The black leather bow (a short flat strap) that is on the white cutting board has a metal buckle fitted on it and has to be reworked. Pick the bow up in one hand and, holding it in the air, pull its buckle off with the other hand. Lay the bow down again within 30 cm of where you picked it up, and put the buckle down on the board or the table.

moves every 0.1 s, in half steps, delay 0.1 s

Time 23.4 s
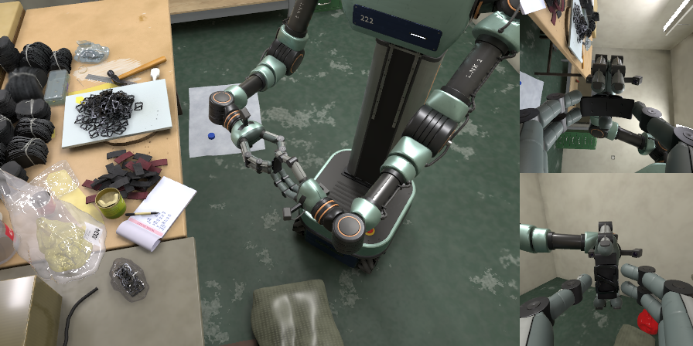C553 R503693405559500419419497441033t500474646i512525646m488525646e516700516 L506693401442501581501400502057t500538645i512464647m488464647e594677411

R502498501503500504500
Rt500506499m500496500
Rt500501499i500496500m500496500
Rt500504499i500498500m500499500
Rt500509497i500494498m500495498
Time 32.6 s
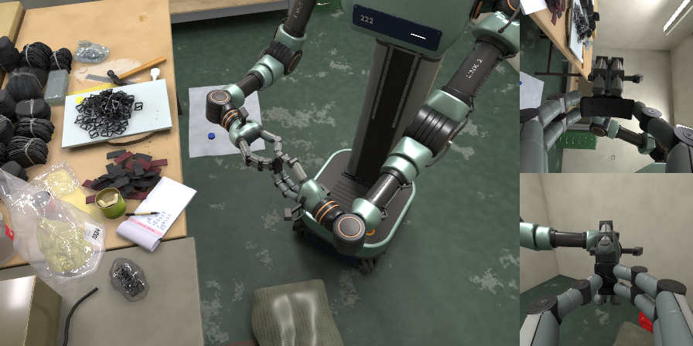C553 R502694406561502421421497439011t500488643i512515645m488515645e514699516 L506693400442501581501400502057t500538645i512464647m488464647e594677411

Rt500504499i500496499m500497500
Rt500501500i500498500m500499500
Rt500500501i500499500m500500501
Rt500498501i500500501m500501501
Rt500497501i500501501m500502501
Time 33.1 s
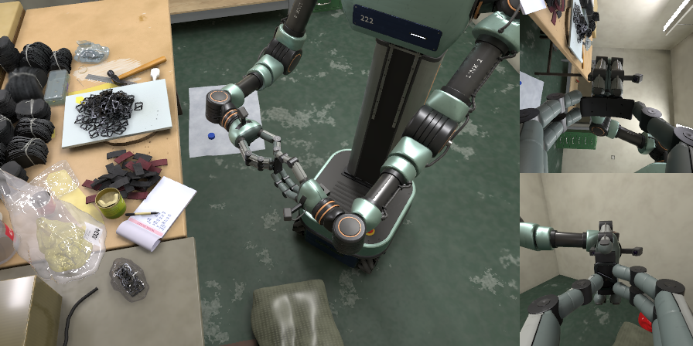C553 R502694406561502421421497439010t500488644i512515645m488515645e514699516 L506694400442501581501400502057t500538645i512464647m488464647e594677411

hold
Rt500495501i500503500m500504500
Rt500492501i500506500m500505500
Rt500490502i500508501m500506501
Rt500492501
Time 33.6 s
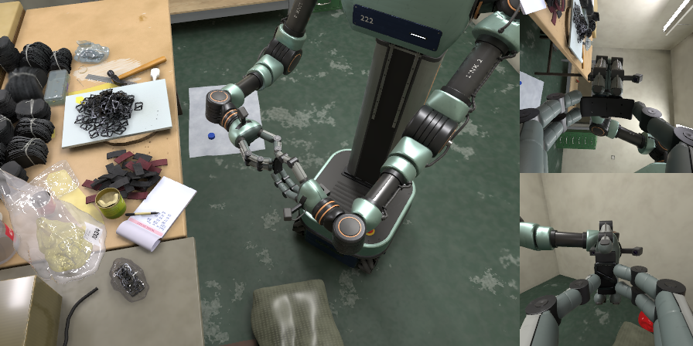C553 R502694406561502421421497439018t500483644i512517646m488519646e514699516 L506693400442501581501400502057t500538645i512464647m488464647e594677411

Rt500494501i500504501
Rt500498500m500502500
hold
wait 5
R503498499
R504498497
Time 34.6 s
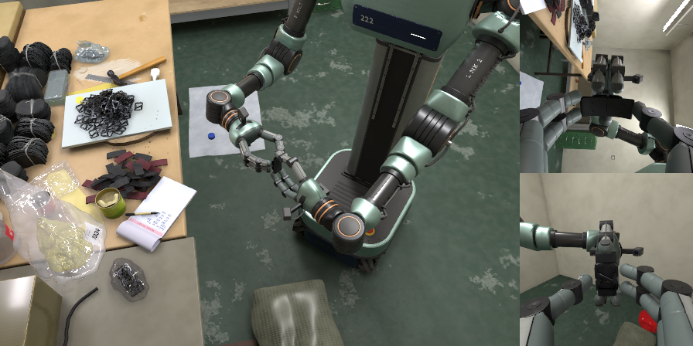C553 R503694406561502421421497439032t500475646i512524647m488524647e514699516 L506693401442501581501400502057t500538645i512464647m488464647e594677411

R505498498
R505498498
hold
R503496499
R503498499
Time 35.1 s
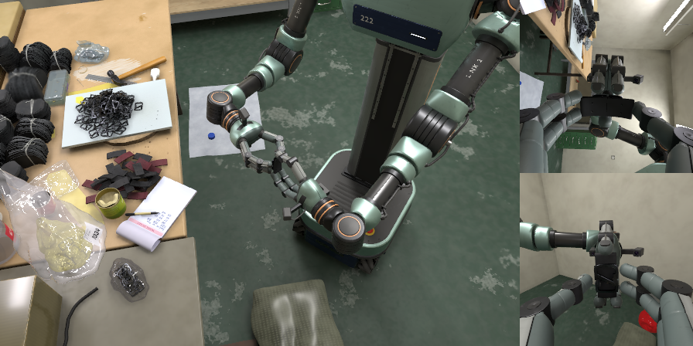C553 R503694405561502421421497439032t500475646i512524647m488524647e515699515 L506693401442501581501400502057t500538645i512464647m488464647e594677411

hold
hold
hold
Rt500505500i500494500m500495500
hold
R504498502t500505500m500495500
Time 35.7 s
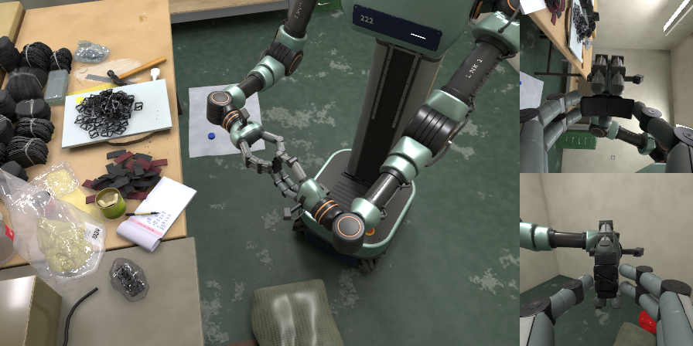C553 R503694405561502421421497439027t500477646i512521647m488522647e515699515 L506693401442501581501400502057t500538645i512464647m488464647e594677411

Rt500503499i500497499m500498499
Rt500506498i500495498m500496498
Rt500508497i500493497m500494498
hold
Rt500508497i500492498m500493498
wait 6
R501496503
hold
R500498504
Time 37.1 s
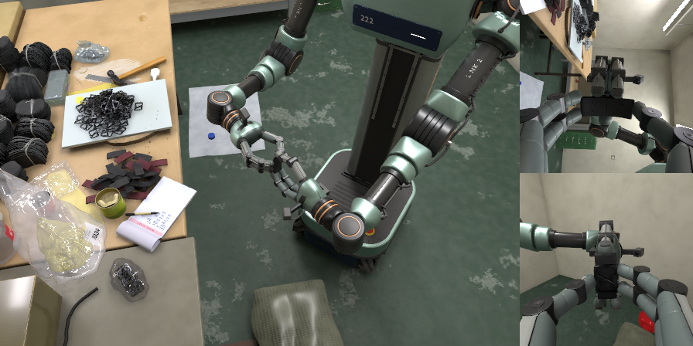C553 R503693405561502421421497439023t500480645i512520647m488520646e515699515 L506693401442501581501400502057t500538645i512464647m488464647e593677411

hold
R501498503
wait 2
Rt500505499i500495499m500496500
Rt500491504i500509503m500508503
Rt500468506i500526506m500527506
Rt500456502i500546501m500546501
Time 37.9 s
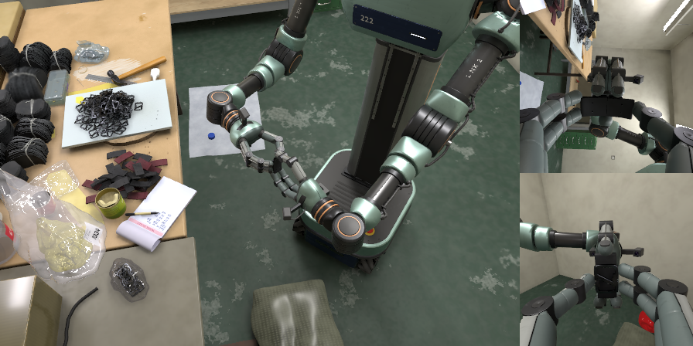C553 R503693405561502421421497439032t500475648i512524649m488524649e515699515 L506693401441501581501400502057t500538645i512464647m488464647e593677411

Rt500457496i500542497m500538499
Rt500475495i500528495m500528495
Rt500488497i500514496m500515496
Rt500494498m500508497
hold
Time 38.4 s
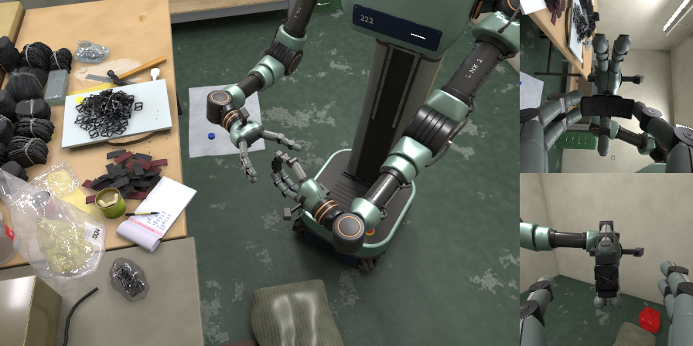C553 R503693405561502421421497439126t500427646i512572648m488572648e515699515 L506693401442501581501400502057t500538645i512464647m488464647e594677411

Rt500507499i500493499m500493499
Rt500512500i500489500m500489500
Rt500511499i500490499m500489499
Rt500509499i500490499m500489499
Rt500507500i500490500m500489500
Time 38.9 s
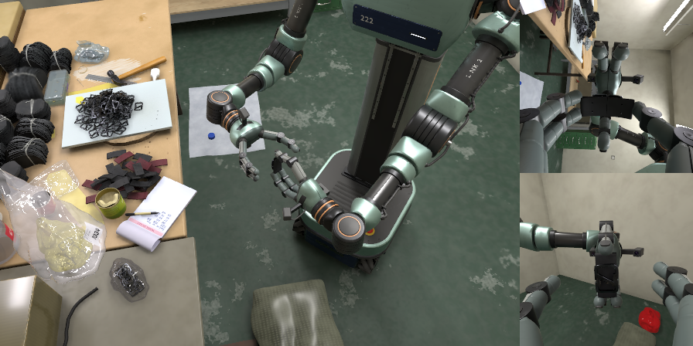C553 R503693405561502421421497439107t500437646i512562647m488561647e515699515 L506693401442501581501400502057t500538645i512464647m488464647e594677411

Rt500506500i500489500m500488500
Rt500506500i500488500m500487499
Rt500506500i500489498m500488495
Rt500507500i500489492m500488489
Rt500508500i500488487m500487486
